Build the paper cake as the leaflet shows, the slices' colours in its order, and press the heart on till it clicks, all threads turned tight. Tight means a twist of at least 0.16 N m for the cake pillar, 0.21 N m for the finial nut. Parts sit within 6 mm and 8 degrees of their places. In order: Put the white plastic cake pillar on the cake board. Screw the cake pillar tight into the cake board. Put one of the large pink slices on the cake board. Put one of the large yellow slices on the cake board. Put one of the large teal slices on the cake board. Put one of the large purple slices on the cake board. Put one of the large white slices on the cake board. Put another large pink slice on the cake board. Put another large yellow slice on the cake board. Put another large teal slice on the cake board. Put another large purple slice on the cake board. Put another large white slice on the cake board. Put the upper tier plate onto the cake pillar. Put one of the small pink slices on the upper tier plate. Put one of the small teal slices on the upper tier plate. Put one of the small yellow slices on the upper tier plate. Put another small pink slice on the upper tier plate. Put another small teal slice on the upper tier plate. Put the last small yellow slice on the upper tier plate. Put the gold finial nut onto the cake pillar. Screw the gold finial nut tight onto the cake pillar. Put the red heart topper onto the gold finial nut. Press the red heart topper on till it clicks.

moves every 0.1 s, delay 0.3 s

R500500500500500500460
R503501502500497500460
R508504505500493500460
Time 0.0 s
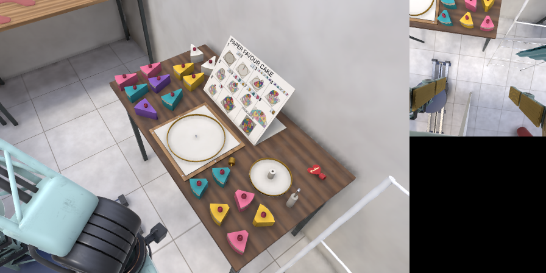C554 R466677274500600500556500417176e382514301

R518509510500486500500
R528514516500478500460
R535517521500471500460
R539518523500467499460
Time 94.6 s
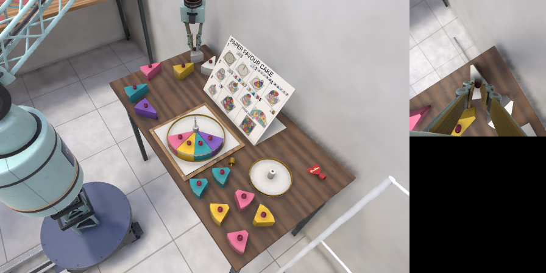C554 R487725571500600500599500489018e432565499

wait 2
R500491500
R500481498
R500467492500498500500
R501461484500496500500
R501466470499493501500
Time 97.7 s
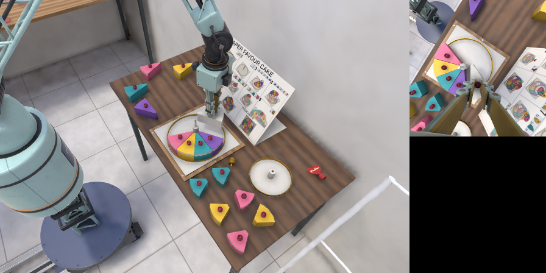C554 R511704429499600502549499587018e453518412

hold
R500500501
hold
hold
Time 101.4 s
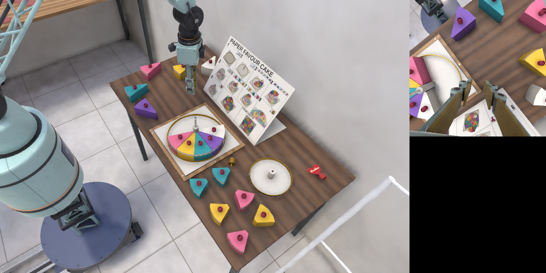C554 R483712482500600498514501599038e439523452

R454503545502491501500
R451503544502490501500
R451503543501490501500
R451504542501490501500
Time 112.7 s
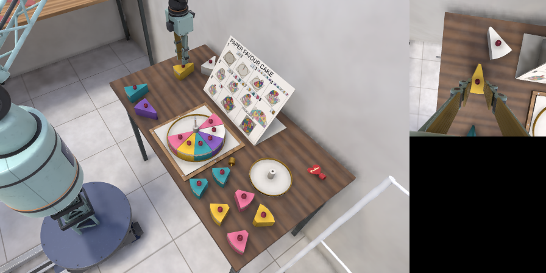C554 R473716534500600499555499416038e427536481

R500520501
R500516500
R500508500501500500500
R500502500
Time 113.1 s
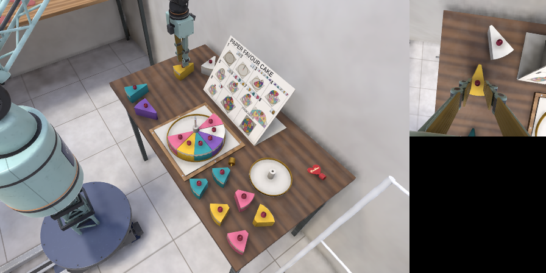C554 R473722534500600499555499417038e429541484

hold
hold
R500500500500501500477
hold
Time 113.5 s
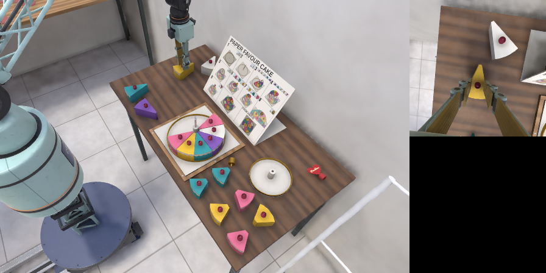C554 R473725535500600500555500417038e430543484

hold
hold
hold
R500500500500500500494
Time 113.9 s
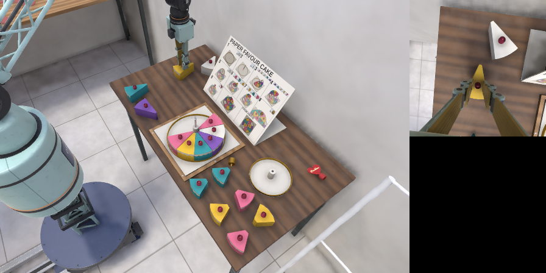C554 R473725535500600500554500416019e430543484

hold
hold
hold
hold
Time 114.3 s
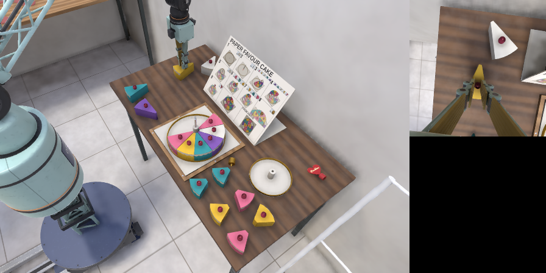C554 R473725535500600500554500416018e430543484

R500493498
R501485496500503500500
R503477488500509500500
R506474480500516500500
R509479470500524501500
R512486463499531501500
R513493457499535501500
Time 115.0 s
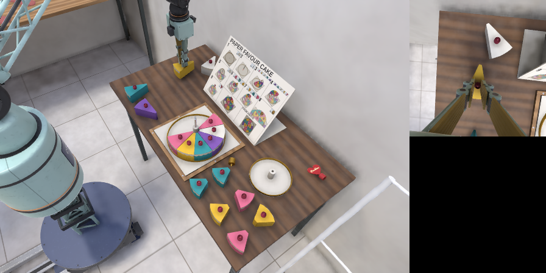C554 R474718531501600500547500412018e428535479

R513493455499536501500
R514494455499536501500
R514495456498536501500
R513495456498536500500
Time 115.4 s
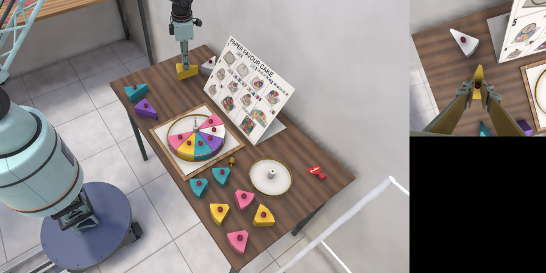C554 R478713515500600501502501400018e433528467

R513494456498536500500
R514494455498536500500
R514494455498536500500
R513495456499536500500
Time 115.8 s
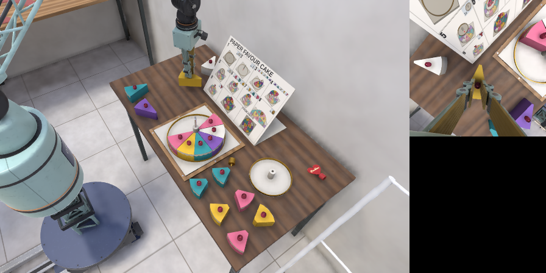C554 R484710496500600501450501413018e437524456

R513494456499536500500
R514494456499536500500
R513494456498536501500
R513495456498535501500
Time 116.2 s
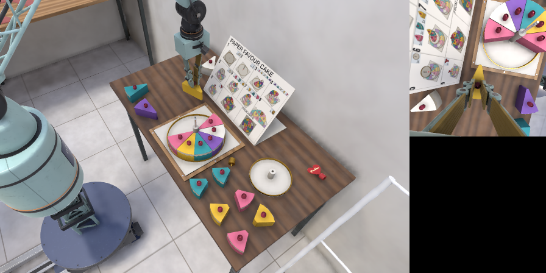C554 R490708477500600501412501452018e442520443

R512495459498534500500
R511495465498529500500
R508496472498523500500
R505497481498515500500
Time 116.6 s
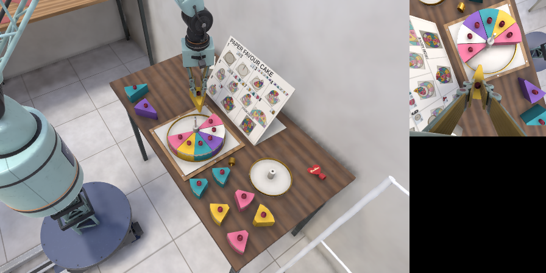C554 R496706458499600501400499503018e445517431

R503499489499509499500
R502500496499504499500
R501500499
hold
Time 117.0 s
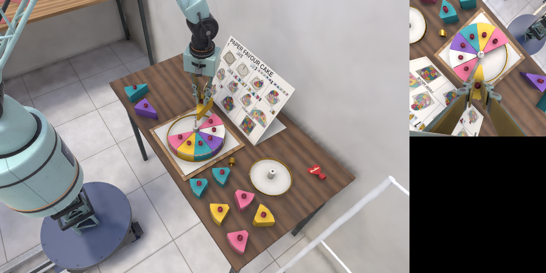C554 R499704448499600501406499533018e447516425

hold
R499504499
R499509498
R499517496
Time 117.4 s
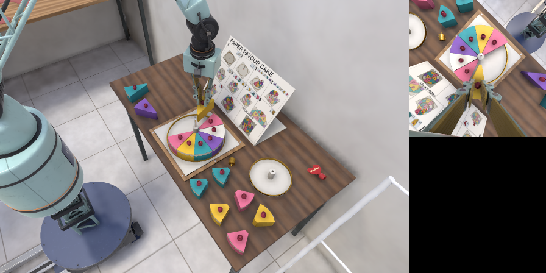C554 R499704447500600500406500535018e446516425

R499521495
R499523494
R499522493
R499518494
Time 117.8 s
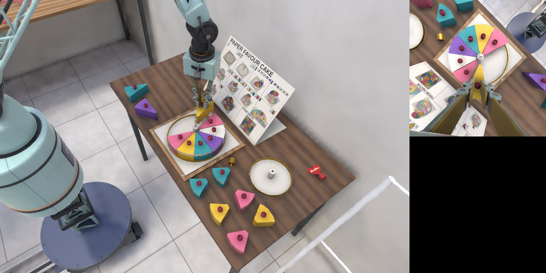C554 R498709446500600500406500535018e450520426

R499515496
R500512498
R500510500
R500507500
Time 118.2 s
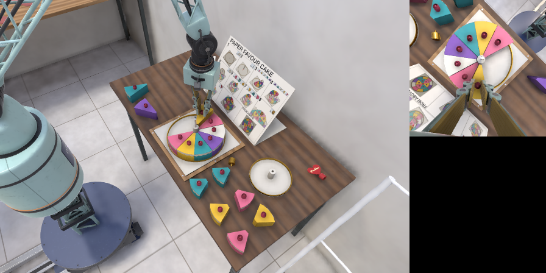C554 R498718443500600500406500535018e455525426

R500504501500500500511
R500502500
hold
hold
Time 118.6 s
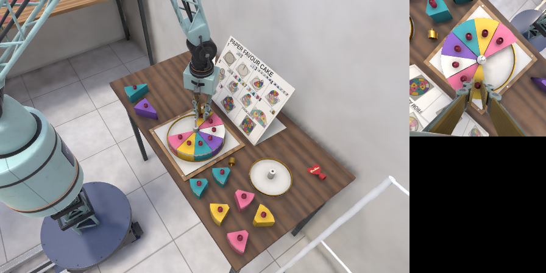C554 R498722443500600500406500535018e457528427

hold
hold
R498494501500499500500
R495487503500497500500
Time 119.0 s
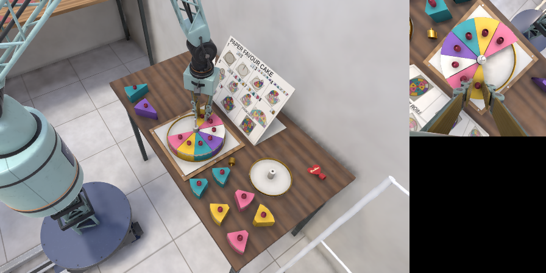C554 R498722443500600500406500535029e457528427

R488481507500491500500
R481481512500483500509
R471486518500475500500
R463494522500469500500
R460500524500465501500
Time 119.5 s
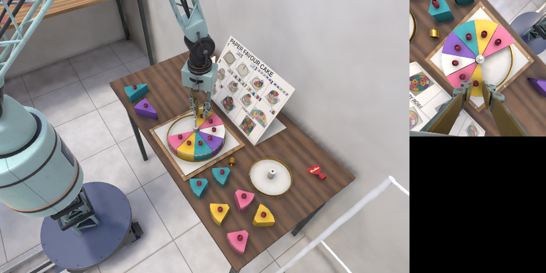C554 R495716445500600500403500526029e451522428

R458501525500464501500
R458502525500464501500
R457501525500464501500
R458501525500464502500
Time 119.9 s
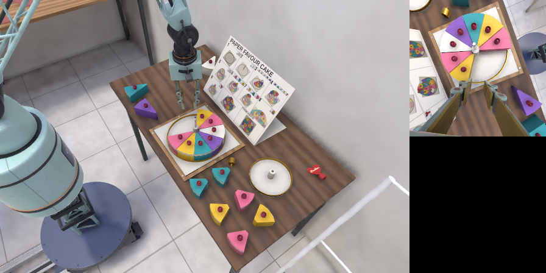C554 R479714455501600500402501479038e442518437

R458501526500464502500
R458502526500464502500
R458502525500464502500
R457502525500464502500
